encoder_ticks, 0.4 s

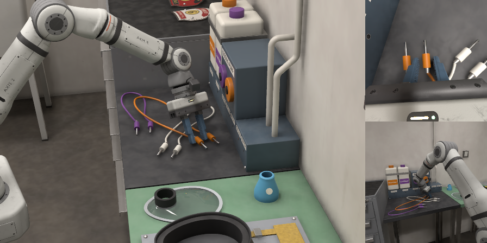R joints 3 37 88 -36 57 104, 659 -147 816, 3 -50 -87, -100 -7 1, 28. Torso joints 324. Base. Camera 9 -1464 1677, 37 80 -48, 90 -44 -4
2087,2467,3055,1633,2696,3227,28,324,0,0,2048

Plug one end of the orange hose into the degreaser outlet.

2086,2467,3055,1633,2696,3228,2,324,0,0,2048
